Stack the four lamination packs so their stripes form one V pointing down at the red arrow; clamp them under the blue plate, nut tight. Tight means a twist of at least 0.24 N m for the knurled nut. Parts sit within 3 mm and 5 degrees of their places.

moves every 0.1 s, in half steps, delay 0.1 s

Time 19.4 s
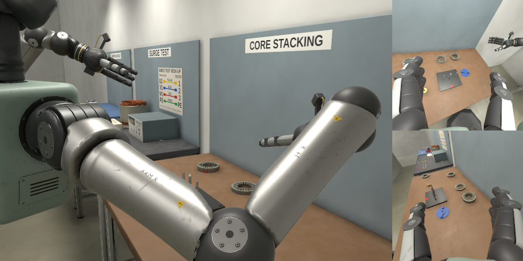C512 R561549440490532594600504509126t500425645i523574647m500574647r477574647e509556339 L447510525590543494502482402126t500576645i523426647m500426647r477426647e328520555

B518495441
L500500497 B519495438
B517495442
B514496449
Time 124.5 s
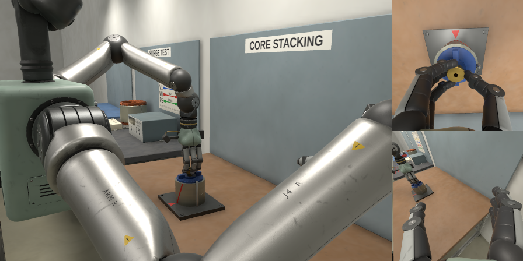C512 R571549403513532594599505485126t500425645i523574647m500574647r477574647e495557318 L494591522500600500484500599029t500521644i523491643m500474647r477490643e428487545

L495498493500602500500
L494496495502602501500e505502497
L492496494502600501500t500471486i500504498m500526491r500505498e505502497
L491498495500602500500e504506501
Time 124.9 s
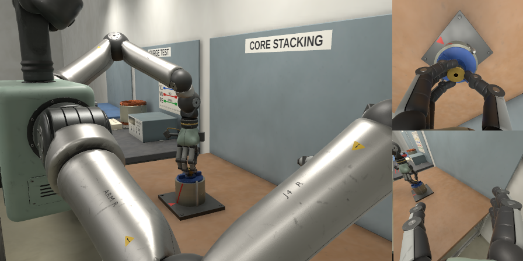C512 R571549403513532594599505485126t500425645i523574647m500574647r477574647e495557318 L495591522500600500556500583029t500521644i523492643m500474647r477491643e428486545

L491496495500600500500e504500498
L490496497502600501500e505496494
L490498497502600501500e504502498
L488498498502602501500e503500497
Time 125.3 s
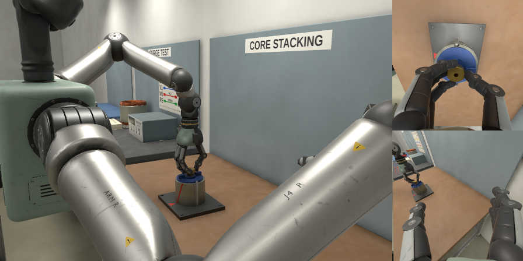C512 R571549403513532594599505485126t500425645i523574647m500574647r477574647e495557318 L495591522500600501598500522029t500521644i523492643m500474647r477491643e429486545

L488496498500600500500e502504501
L489496501500600500500e503502500
L489496501500594503500e503500500
L489496501502584501500t500472486m500525491r500503499e504506501
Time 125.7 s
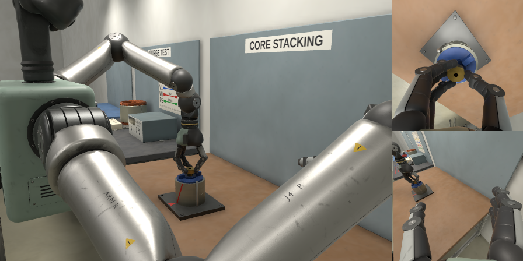C512 R571549403513532594599505485126t500425645i523574647m500574647r477574647e495557318 L495591521501600500587500451029t500521644i523491644m500474647r477491643e429486545

L489498504500576500500
L489496504500570500500
L491496505502564501500
L492498506502558501500i500507497r500499500e503506503
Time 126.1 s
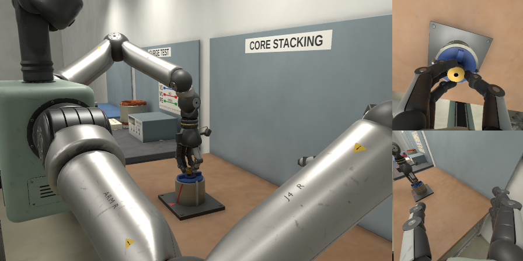C512 R571549403513532594599505485126t500425645i523574647m500574647r477574647e495557318 L495591521500600500549500413029t500521644i523489644m500474647r477494643e429485544

L492498506500548500500e502510507
L494498508500536500500i500511496r500497501
L494498508500520500500
L494498508500508500500
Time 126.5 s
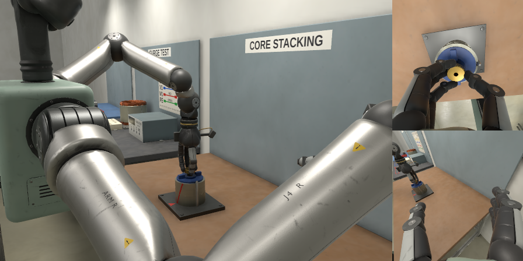C512 R571549403513532594599505485126t500425645i523574647m500574647r477574647e495557318 L494591521500600500520500402029t500521644i523489644m500474647r477494642e428486545

hold
Li500508497m500526491r500496502
Lt500478491i500506498m500520494r500497502
Lt500492498i500502500m500507499r500499501
L494498508500504500500t500501500i500499500m500499500r500499500
L494498508500506500500
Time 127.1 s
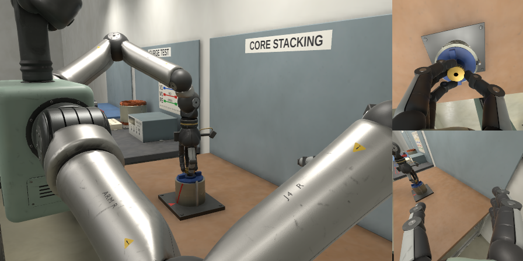C512 R571549403513532594599505485126t500425645i523574647m500574647r477574647e495557318 L494591521500600500519500402031t500522645i523489645m500474647r477495642e428486545

Lt500500499r500497500
L495498503502500501500t500499499i500498500m500499500
L495494503500496500500t500500499i500496500m500496500r500494501
L493484502501494498500t500505500i500488501m500494500r500485503
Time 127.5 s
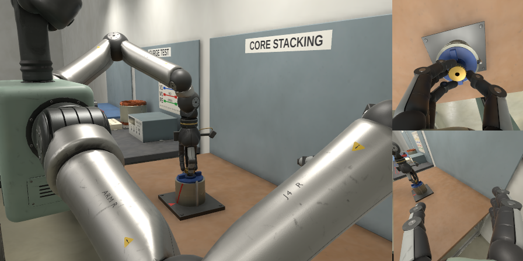C512 R571549403513532594599505485126t500425645i523574647m500574647r477574647e495557318 L494590521500600500517500401035t500525645i523488644m500473647r477494642e428486545

L489468501501494496500t500510500i500479502m500491500r500477504
L483450496503492490500t500514500i500479502m500490500r500476504
L474438491504488485500t500513500i500483501m500489499r500481502
L459430487506478474500t500512500i500487500m500489499r500485500
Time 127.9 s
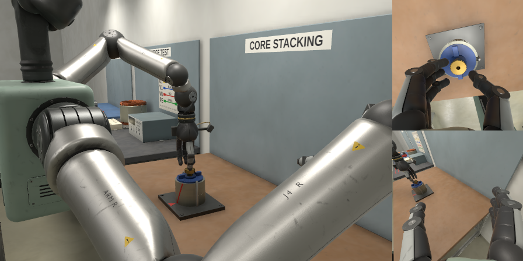C512 R571549403513532594599505485126t500425645i523574647m500574647r477574647e495557318 L492583521505600502522501402055t500536645i523468647m500463647r477470646e420481546

L446434484507472464500t500510500i500490500m500490499r500488500
L445446485505474463500t500506500m500494500
L452462486503478469500t500503500m500498500
L465474489502482476500m500501500
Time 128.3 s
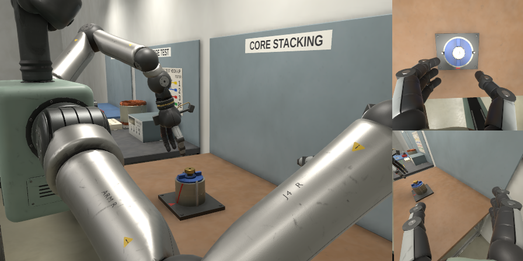C512 R570549403513532594599504485126t500425645i523574647m500574647r477574647e495557318 L482569518529595510540497408075t500546645i523457647m500453646r477457646e401478552

L475482492500486482500m500502500e462494502
L481490495500490487500m500503500
L484494497499494492500
hold
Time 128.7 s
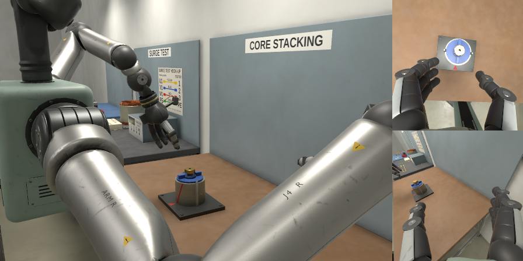C512 R571549403513532594599505485126t500425645i523574647m500574647r477574647e496557318 L478566516540591514548492413074t500546645i523456647m500455646r477456646e394477552

hold
hold
hold
hold
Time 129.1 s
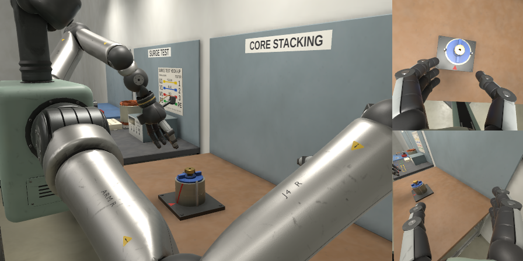C512 R571549403513532594599505485126t500425645i523574647m500574647r477574647e496557318 L477566516540591513548491413073t500546645i523456647m500455646r477456646e394477552

hold
hold
hold
L497498500
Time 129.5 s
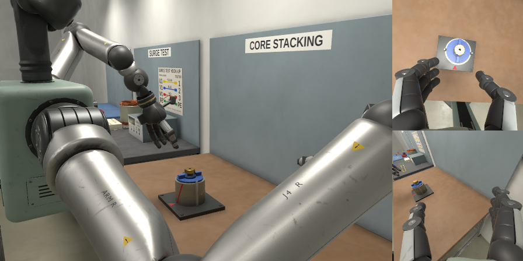C512 R571549403513532594599505485126t500425645i523574647m500574647r477574647e496557318 L477566516540591513548491413073t500546645i523456647m500455646r477456646e394477552

hold
hold
hold
hold
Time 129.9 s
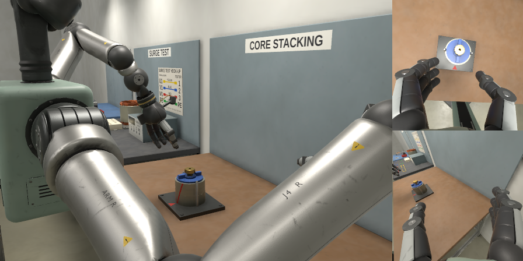C512 R571549403513532594599505485126t500425645i523574647m500574647r477574647e496557318 L477566516540591513548491413073t500546645i523456647m500455646r477456646e394477552

done
